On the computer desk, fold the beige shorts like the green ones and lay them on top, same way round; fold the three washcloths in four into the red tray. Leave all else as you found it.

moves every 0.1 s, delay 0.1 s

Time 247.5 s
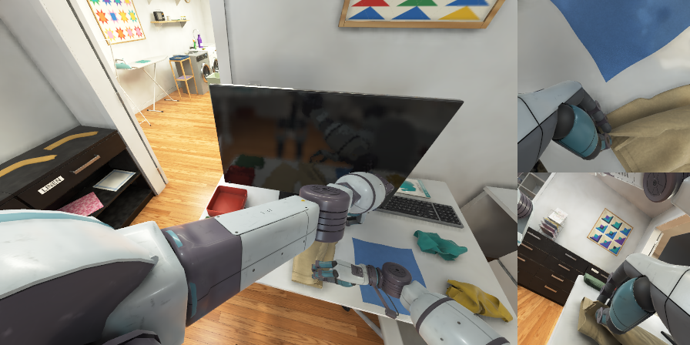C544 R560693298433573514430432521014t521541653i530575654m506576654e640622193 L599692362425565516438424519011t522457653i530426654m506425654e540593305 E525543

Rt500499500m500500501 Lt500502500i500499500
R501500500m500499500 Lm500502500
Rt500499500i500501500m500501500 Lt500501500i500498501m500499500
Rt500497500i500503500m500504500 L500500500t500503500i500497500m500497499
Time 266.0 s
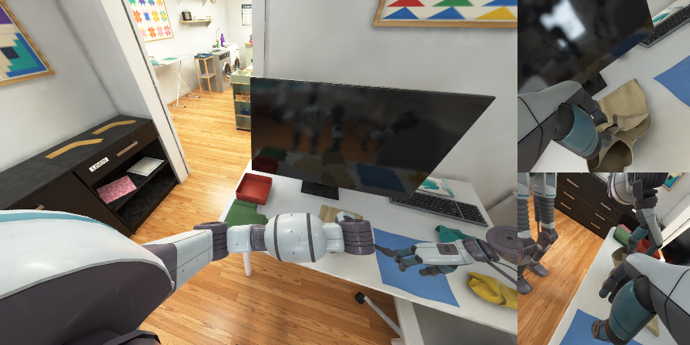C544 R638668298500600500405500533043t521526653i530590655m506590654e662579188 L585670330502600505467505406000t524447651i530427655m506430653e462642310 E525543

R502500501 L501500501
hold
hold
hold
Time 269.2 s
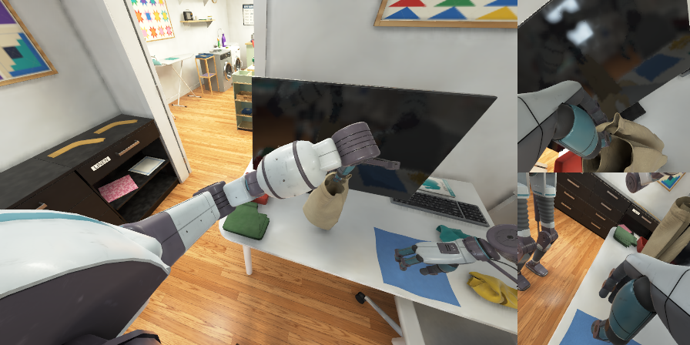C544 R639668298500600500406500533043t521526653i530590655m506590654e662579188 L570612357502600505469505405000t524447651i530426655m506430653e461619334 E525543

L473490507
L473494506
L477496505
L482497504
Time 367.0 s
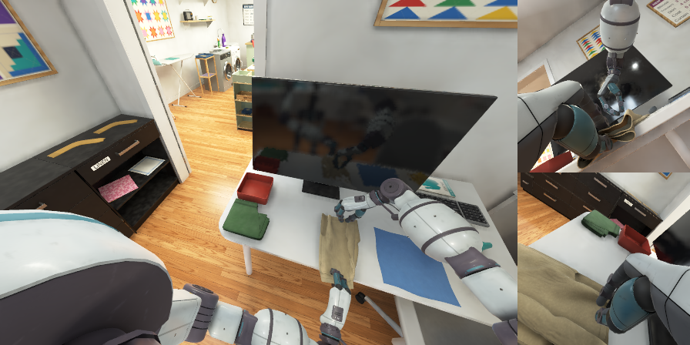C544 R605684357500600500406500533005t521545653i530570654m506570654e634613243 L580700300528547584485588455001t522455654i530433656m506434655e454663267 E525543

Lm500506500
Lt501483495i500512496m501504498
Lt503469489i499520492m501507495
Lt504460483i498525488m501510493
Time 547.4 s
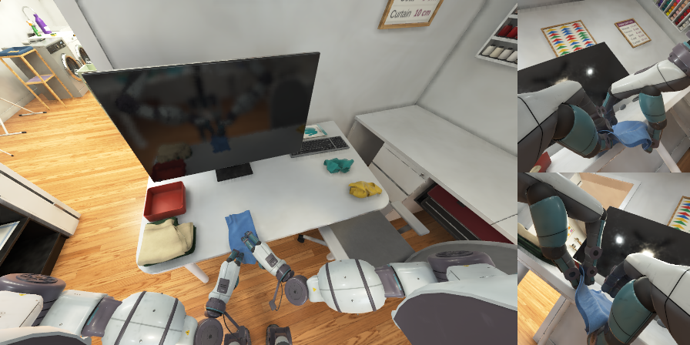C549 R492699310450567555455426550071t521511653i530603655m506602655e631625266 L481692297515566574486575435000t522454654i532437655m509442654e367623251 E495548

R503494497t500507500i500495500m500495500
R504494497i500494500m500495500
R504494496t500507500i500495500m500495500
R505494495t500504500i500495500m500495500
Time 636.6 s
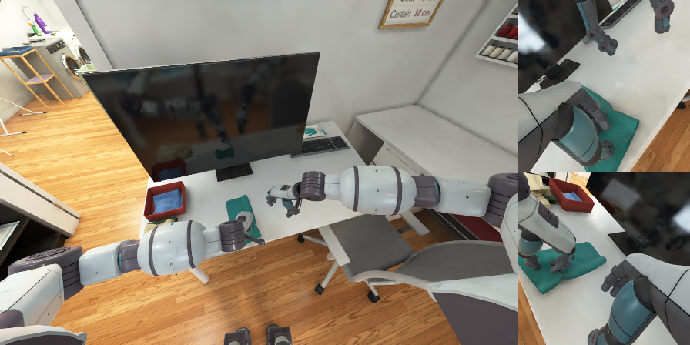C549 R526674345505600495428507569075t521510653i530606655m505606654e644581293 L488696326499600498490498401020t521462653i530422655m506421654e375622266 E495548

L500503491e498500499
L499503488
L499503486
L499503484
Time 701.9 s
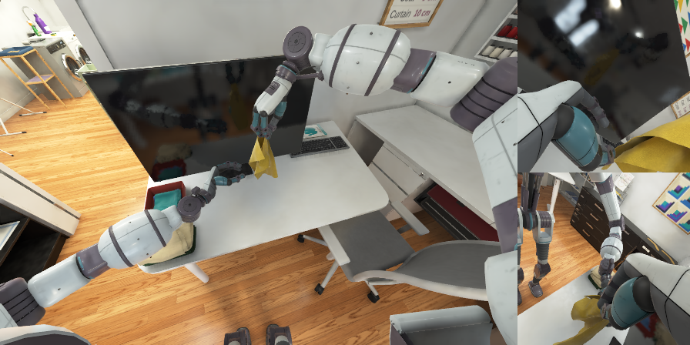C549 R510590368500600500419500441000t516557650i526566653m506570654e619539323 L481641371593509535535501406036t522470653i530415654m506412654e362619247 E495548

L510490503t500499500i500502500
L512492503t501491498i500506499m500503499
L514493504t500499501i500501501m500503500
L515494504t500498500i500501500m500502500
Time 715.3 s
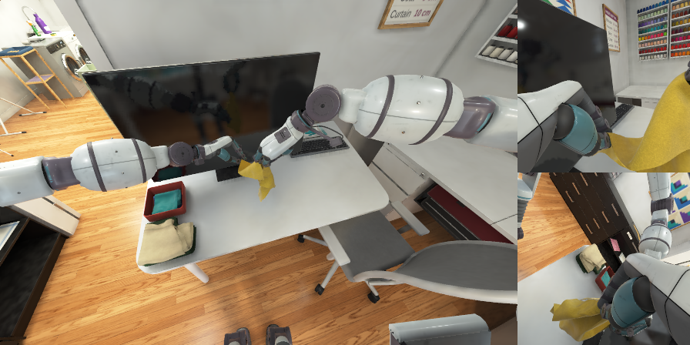C549 R511608352486592536411504455000t517557650i526566653m506570654e643548303 L482631380564577508459542419000t521451654i529437655m509438655e355566284 E495548

hold
hold
hold
R500501499 L499500500500501501500
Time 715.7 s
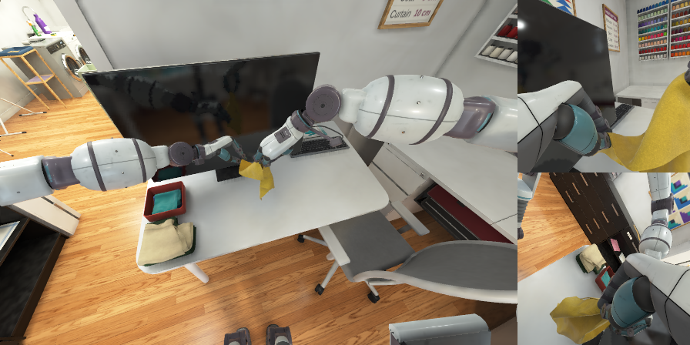C549 R511608352486592536411504455000t517557650i526566653m506570654e643548303 L483631380564577508459542419000t521451654i529437655m509438655e355566284 E495548

R499504497502501501500 L498497499501503504500
R497507493503502502500 L496494498503504507500
R496509491504502502500 L496491497505505509500e500472506
R495510491504501502500 L496491497505506510500e500472506
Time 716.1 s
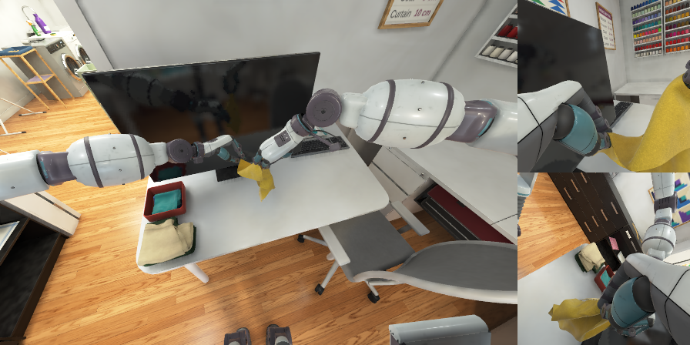C549 R510610350485591540410504457000t517557650i526566653m506570654e644549302 L481629379558581508452542423000t521451654i529437655m509438655e355560285 E495548

R495510492504501502500e502501497 L495492497505507510500e501474505
R495510492504502502500 L495492498504506510500e501475505
R495509492504502502500 L495491498504506509500e501476504
R495511491504501502500 L496493496504506510500e502477504
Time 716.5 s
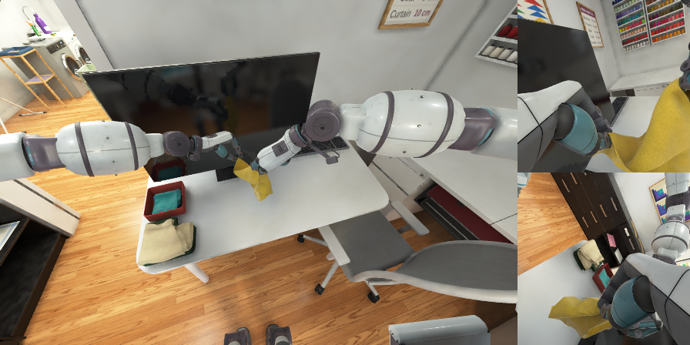C549 R508614347484588545409504459000t517557650i526566653m506570654e645550301 L479626378547588509440539430000t521451654i529437655m509438655e355550287 E495548

R495510492504501502500 L496492496505506510500e502477504
R495509493505502502500 L497490497505506510500e503477503
R495512493505502503500 L496494497504506509500e503480503
R494511493505502503500 L496492498505506509500e503480503
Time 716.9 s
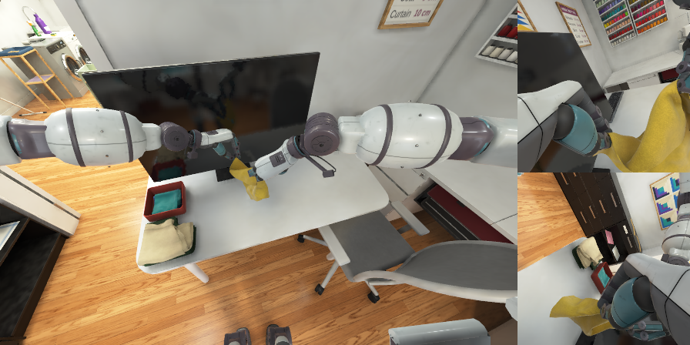C549 R505618344482584551408504461000t517557650i526566653m506570654e645553300 L476623377536593512430535438000t521451654i529437655m509438655e356541288 E495548

R494512493504502503500 L496493497505506510500e503481502
R494511493505502502500 L496493496504506510500e503482502
R494510494505502502500 L497490497504506510500
R494512493505502503500 L497493496504506510500
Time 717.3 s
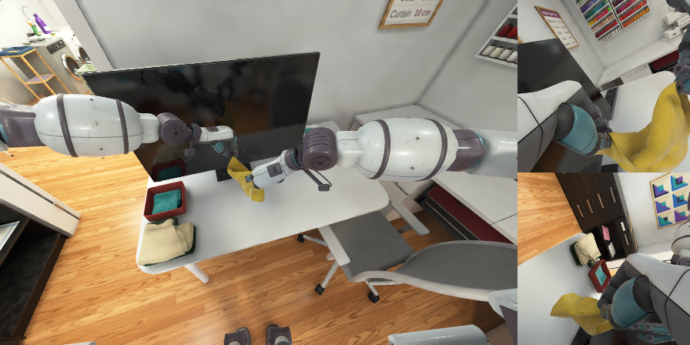C549 R503623342482580557407504464000t517557650i526566653m506570654e645558299 L474620375524596516421529446000t521451654i529437655m509438655e357533289 E495548

R493512493505502503500 L497493497505506510500
R493512493505502503500 L497492497505506509500
R492512493505502502500 L497493496504506509500
R491513493505502502500 L496493497504506510500
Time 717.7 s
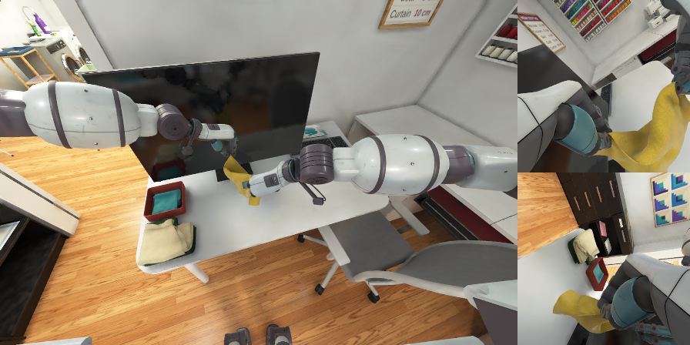C549 R500628339480576563406503467000t517557650i526566653m506570654e645566298 L472617374513597521413521455000t521451654i529437655m509438655e358527289 E495548

R491513493505502503500 L496493497505506510500
R492513494505502503500 L497493496505506510500
R492513494505502502500 L498493495504506509500e505484501
R491513494506502502500 L497492496504506510500
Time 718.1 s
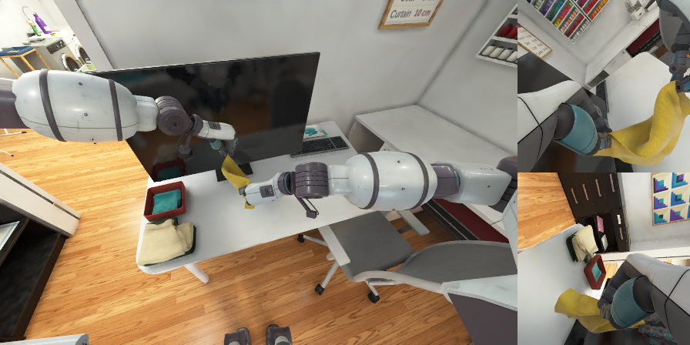C549 R496633337480571568405502470000t517557650i526566653m506570654e643576297 L471615373502596527407512464000t521451654i529437655m509438655e360522289 E495548

R491513495505501502500 L497494497504506509500
R492513495504501502500 L498495497504505508500
R493509496504501502500 L498495497503504507500
R495507497503502502500 L498496498503503506500
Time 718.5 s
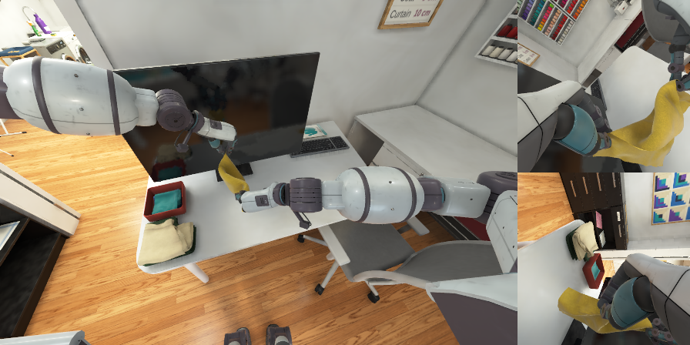C549 R493637335480566572404501472000t517557650i526566653m506569654e641585295 L469612372493594532404503471000t521451654i529437655m509438655e361517289 E495548

R497504498502501501500 L499498499
hold
hold
hold
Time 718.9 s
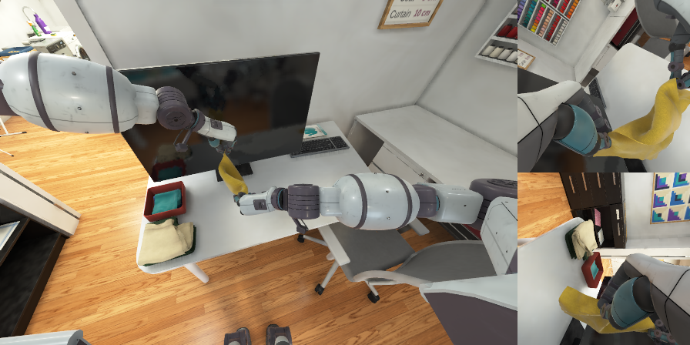C549 R492638335480564574404500473000t517557650i526566653m506569654e640588294 L469612372491594534404501472000t521451654i529437655m509438655e361516290 E495548

hold
hold
hold
R500499499
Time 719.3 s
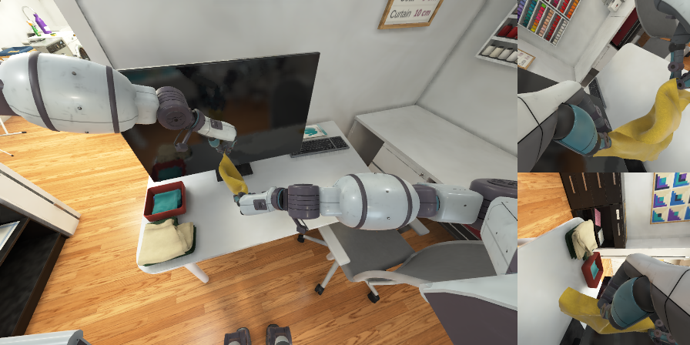C549 R492638335480564574404500473000t517557650i526566653m506569654e640588294 L469612372491594534404501472000t521451654i529437655m509438655e361516290 E495548

hold
hold
hold
hold
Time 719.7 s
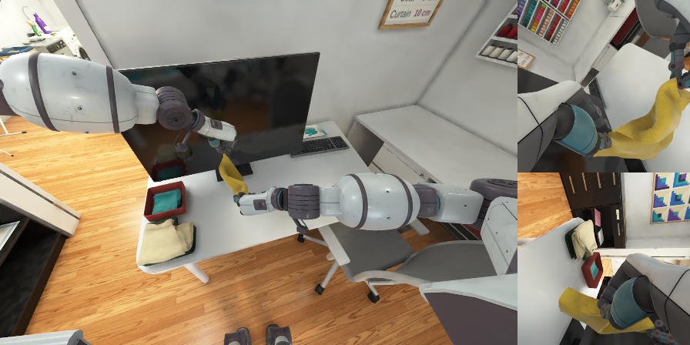C549 R492638335480564574404501473000t517557650i526566653m506569654e640588294 L469612372491594534404501472000t521451654i529437655m509438655e361516290 E495548

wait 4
Rt508522490i503482492m500490495
Rt506508497i502490496m500495498
Rt505493502i501502500m500501500
Rt504487503i500508501m501503500
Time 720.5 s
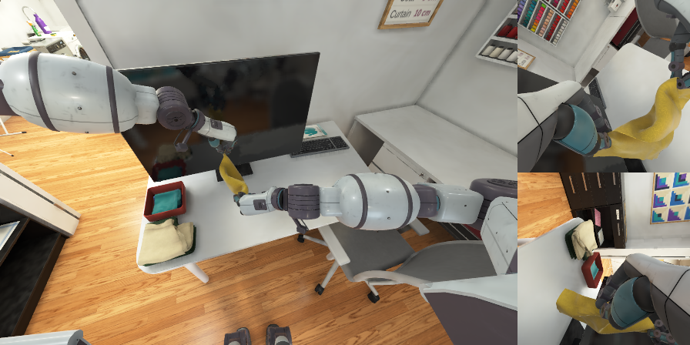C549 R492638335480564574404500473000t518556650i529566654m505570654e640588294 L469612372491594534404501472000t521451654i529437655m509438655e361516290 E495548

Rt504486504
Ri501504501
Rt500495501i500503501m500502501
Rt500496499i500504500m500504500
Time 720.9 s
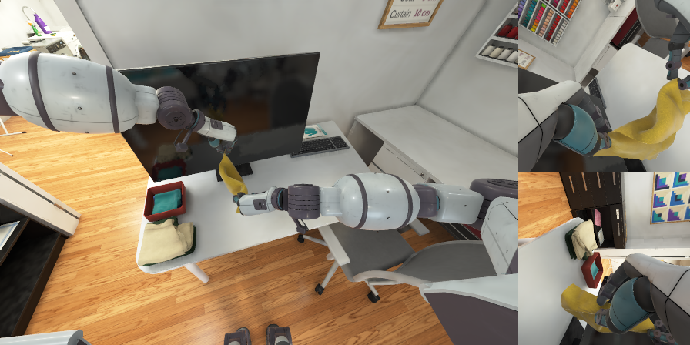C549 R492638335480564574404500473010t522542654i530573655m506573654e640588294 L469612372491594534404501472000t521451654i529437655m509438655e361516290 E495548

Rt500497499
hold
hold
hold
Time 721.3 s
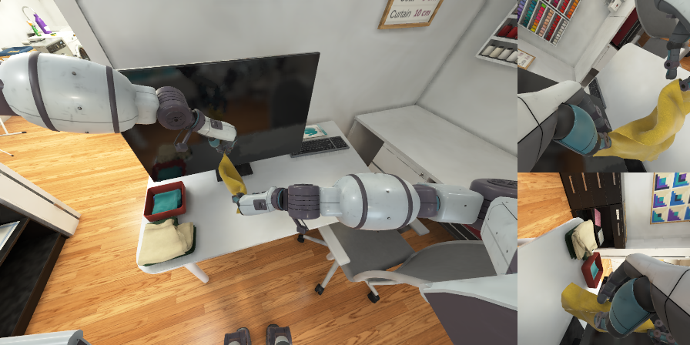C549 R492638335480564574404500473016t522540653i530576654m506576654e640588294 L469612372491594534404501472000t521451654i529437655m509438655e361516290 E495548

Rt500496500i500504500m500504500
R500500499
hold
hold
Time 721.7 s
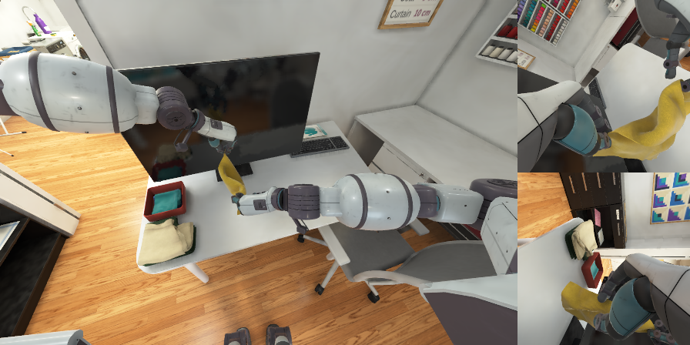C549 R492638334480564574404500473023t522536653i530579654m506580654e640588294 L469612372491594534404501472000t521451654i529437655m509438655e361516290 E495548

hold
hold
hold
hold
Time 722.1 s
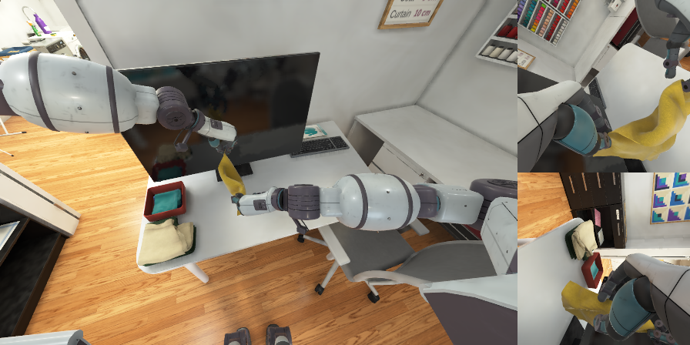C549 R492638334480564574404500473024t522536653i530580654m506580654e640588294 L469612372491594534404501472000t521451654i529437655m509438655e361516290 E495548

hold
hold
hold
R500503497502500501500t500499500i500501500m500501500
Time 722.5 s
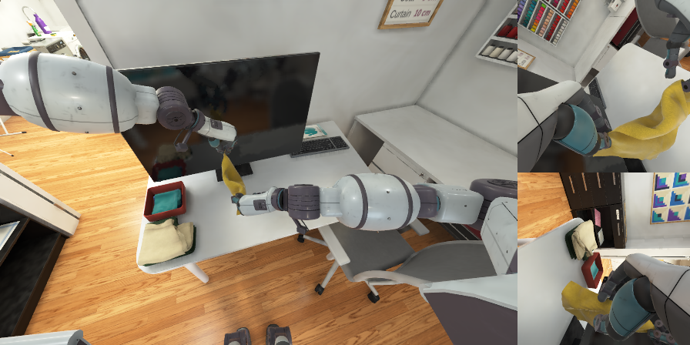C549 R492638334480564574404500473024t522536653i530580654m506580654e640588294 L469612372491594534404501472000t521451654i529437655m509438655e361516290 E495548

R499506494504500501500t500497500i500503500m500502500
R497510490507500502500m500503500 L500500499
R496512489509500503500e499524484
R495515487510500503500t500497500i500503500m500503500
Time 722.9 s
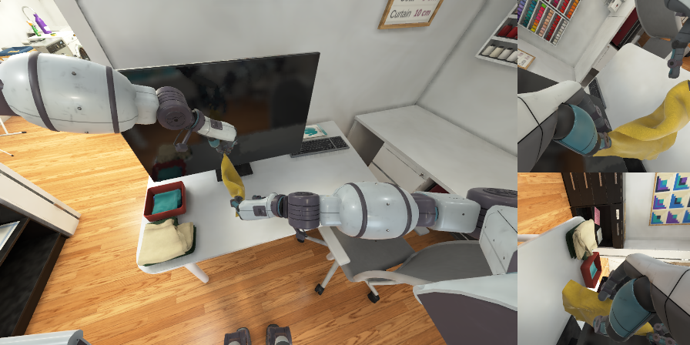C549 R491641331478558579404500473029t521533653i530583654m506583654e640595289 L469612372491594534404501472000t521451654i529437655m509438655e361516289 E495548

R495515488510500503500
R495515489510500503500t500497500i500503500m500503500
R495515490511500503500
R494515490511500503500t500497500i500503500m500502500
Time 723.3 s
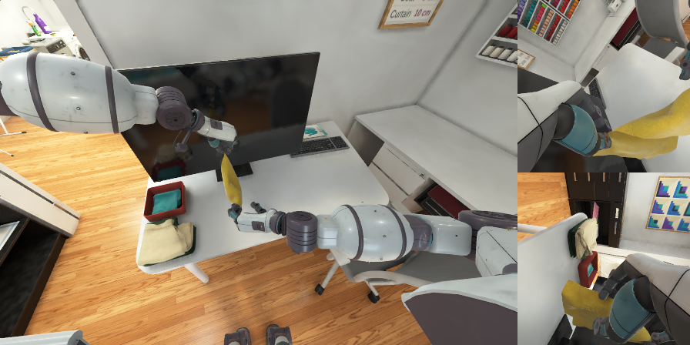C549 R489647327476545586404500473035t521530653i530586654m506586654e639606280 L469611371491594534404501472000t521451654i529437655m509438655e361516289 E495548

R494515491510500503500m500502500
R493516492510500503500t500497500i500502500m500502500
R494515492510500502500i500502500m500502500
R495513493508500502500
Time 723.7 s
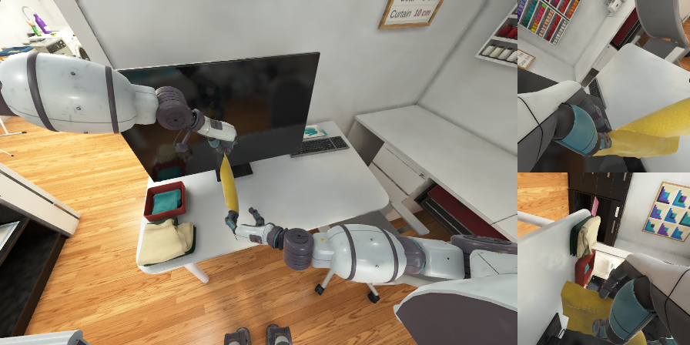C549 R486653324474532591404500473040t521528653i530588654m506588655e637617269 L469612371491594534404501472000t521451654i529437655m509438655e361516289 E495548

R496509496506500502500
R497506498
R499502499502500500500
hold
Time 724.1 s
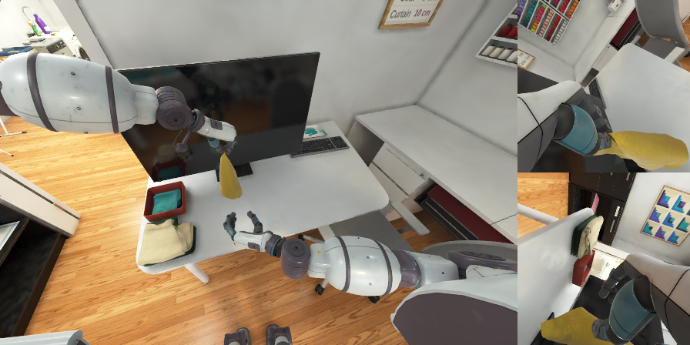C549 R485655323474526593404500473041t521527653i530589654m506589655e636621265 L469611372491594534404501472000t521451654i529437655m509438655e361516289 E495548

hold
hold
hold
hold
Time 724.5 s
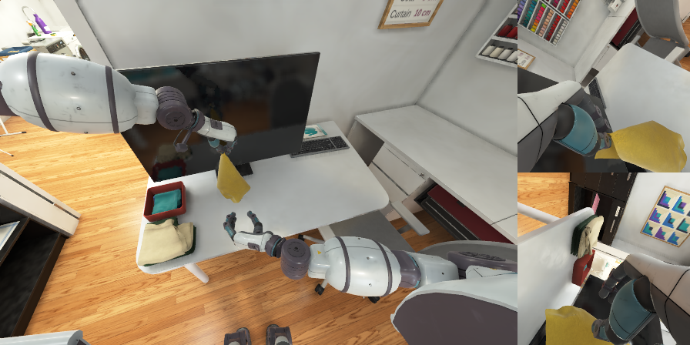C549 R485655322474526593404501473042t521527653i530589654m506589655e636621264 L469612372491594534404501472000t521451654i529437655m509438655e361516289 E495548

hold
hold
hold
hold
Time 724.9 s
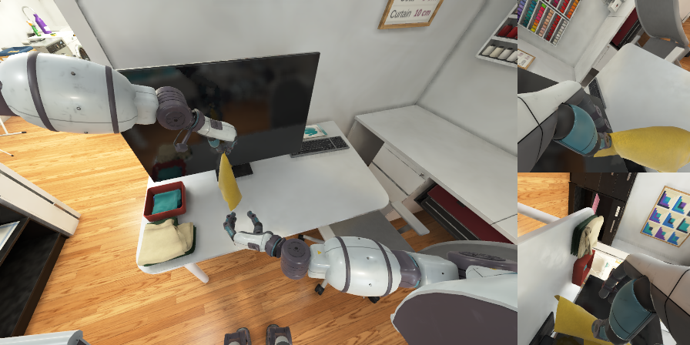C549 R485655322474526593404501473042t521527653i530589654m506589655e636621264 L469612371491594534404501472000t521451654i529437655m509438655e361516289 E495548

hold
hold
hold
hold
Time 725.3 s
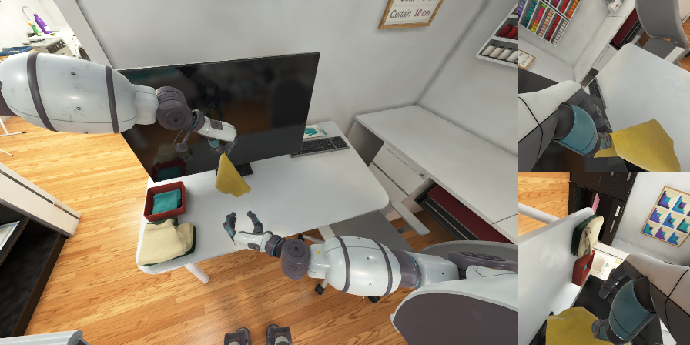C549 R485655322474526593404501473042t521527653i530589654m506589655e636621264 L469612372491594534404501472000t521451654i529437655m509438655e361516289 E495548

hold
hold
hold
hold
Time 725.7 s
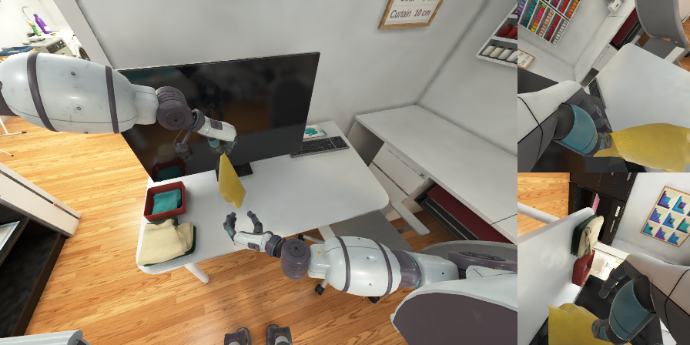C549 R485655322474526593404501473042t521527653i530589654m506589655e636621264 L469612372491594534404501472000t521451654i529437655m509438655e361516289 E495548

hold
hold
hold
hold
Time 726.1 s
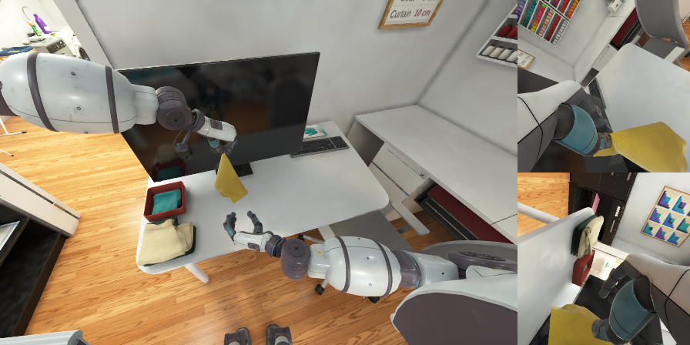C549 R485655322474526593404501473042t521527653i530589654m506589655e636621264 L469612372491594534404501472000t521451654i529437655m509438655e361516289 E495548

hold
hold
hold
hold
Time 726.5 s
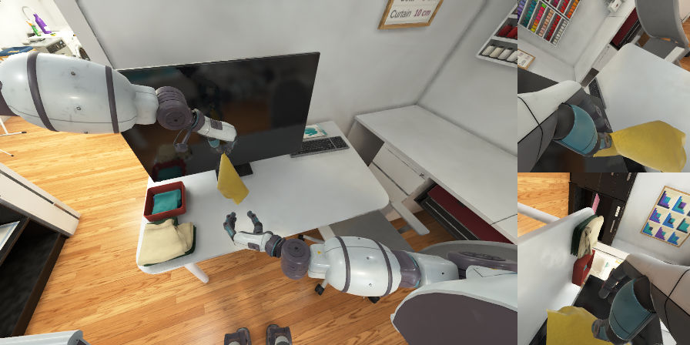C549 R485655322474526593404501473042t521527653i530589654m506589655e636621264 L469612372491594534404501472000t521451654i529437655m509438655e361516289 E495548

hold
hold
hold
hold
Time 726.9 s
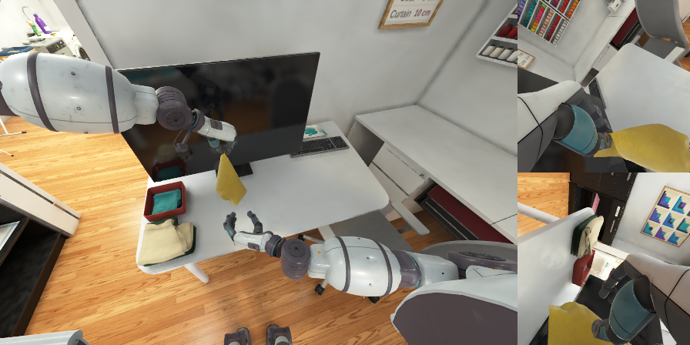C549 R485655322474526593404501473042t521527653i530589654m506589655e636621264 L469612372491594534404501472000t521451654i529437655m509438655e361516289 E495548

hold
hold
hold
hold
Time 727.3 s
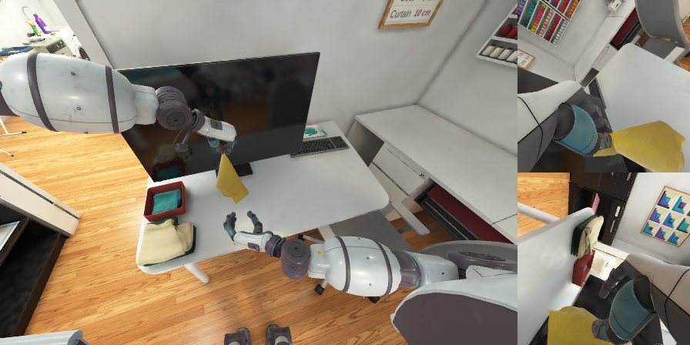C549 R485655322474526593404501473042t521527653i530589654m506589655e636621264 L469612372491594534404501472000t521451654i529437655m509438655e361516289 E495548

hold
hold
hold
hold
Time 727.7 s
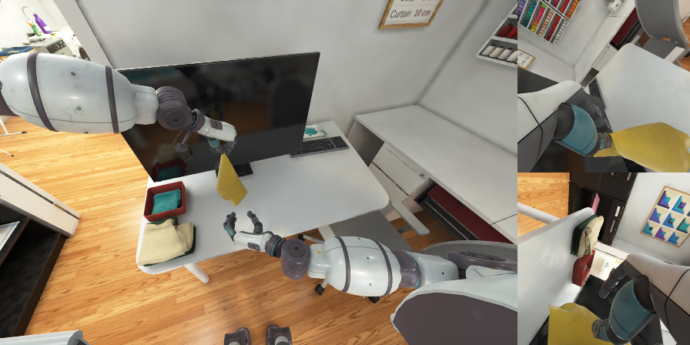C549 R485655322474526593404501473042t521527653i530589654m506589655e636621264 L469612372491594534404501472000t521451654i529437655m509438655e361516289 E495548

hold
hold
hold
hold
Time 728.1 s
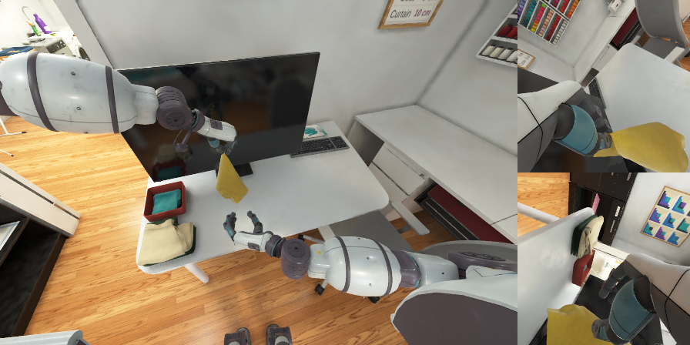C549 R485655322474526593404501473042t521527653i530589654m506589655e636621264 L469612372491594534404501472000t521451654i529437655m509438655e361516289 E495548

hold
hold
hold
hold
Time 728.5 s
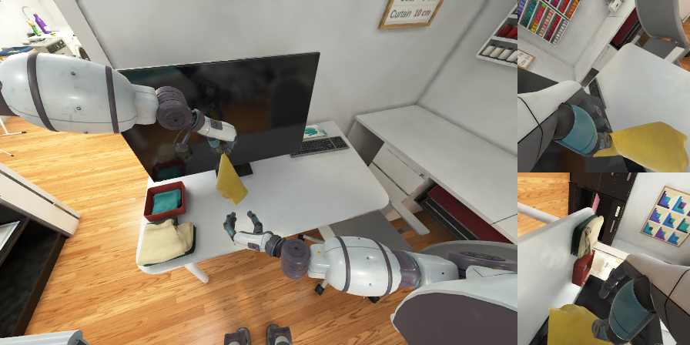C549 R485655322474526593404501473042t521527653i530589654m506589655e636621264 L469612372491594534404501472000t521451654i529437655m509438655e361516289 E495548

hold
hold
hold
hold
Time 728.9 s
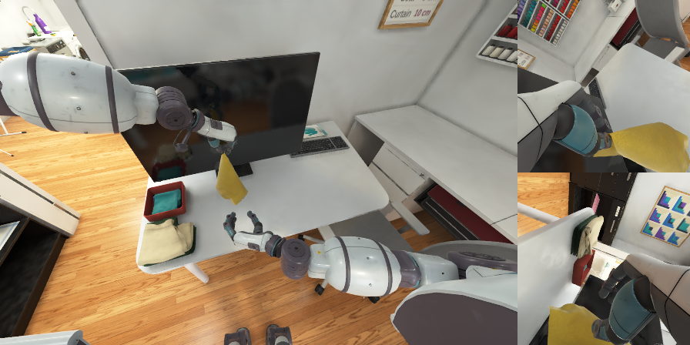C549 R485655322474526593404501473042t521527653i530589654m506589655e636621264 L469612372491594534404501472000t521451654i529437655m509438655e361516289 E495548

hold
hold
hold
hold
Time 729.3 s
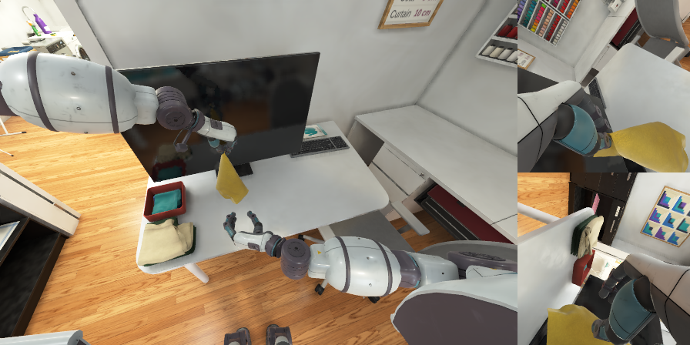C549 R485655322474526593404501473042t521527653i530589654m506589655e636621264 L469612372491594534404501472000t521451654i529437655m509438655e361516289 E495548

hold
hold
hold
hold
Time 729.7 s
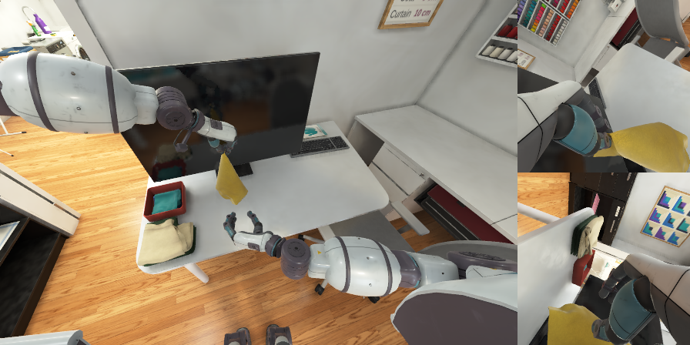C549 R485655322474526593404501473042t521527653i530589654m506589655e636621264 L469612372491594534404501472000t521451654i529437655m509438655e361516289 E495548

hold
hold
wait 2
L500500500502500501500
L500500500504500501500
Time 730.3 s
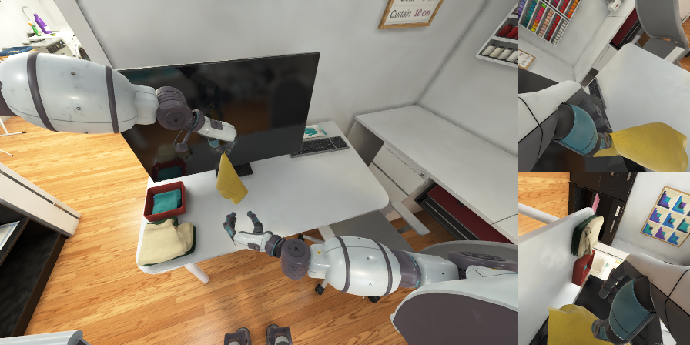C549 R485655322474526593404501473042t521527653i530589654m506589655e636621264 L469612372491594534404501472000t521451654i529437655m509438655e361516289 E495548

L500500499506500502500
L500499499507500502500e498502498
L500499499508501503500
L501499499509501503500
